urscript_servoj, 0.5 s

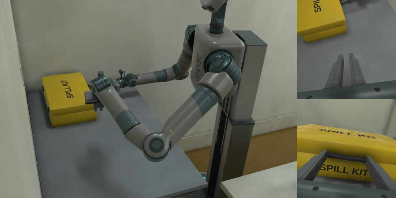R joints -4 39 -10 103 -148 7 5, 659 -363 86, 96 26 -11, 26 -96 0, 100. L joints 51 31 -40 106 -100 88 154, 609 71 220, 8 -61 -79, -99 -13 0, 16. Torso joints 763. Base. Camera 562 1431 1045, -12 -86 -49, -99 12 4
servoj([-0.0679, 0.6753, -0.1706, 1.8023, -2.5806, 0.1168, 0.0862]) # right
rq_move(56) # right
servoj([0.8983, 0.5458, -0.6972, 1.8495, -1.7443, 1.5308, 2.6875]) # left
rq_move(224) # left
set_torso([0.763])
set_base([0.000, 0.000, 0.0000])

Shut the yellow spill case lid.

servoj([-0.0680, 0.6730, -0.1697, 1.8008, -2.5777, 0.1095, 0.0797]) # right
rq_move(0) # right
servoj([0.8979, 0.5455, -0.6976, 1.8485, -1.7447, 1.5305, 2.6868]) # left
set_base([0.000, 0.000, 0.0001])
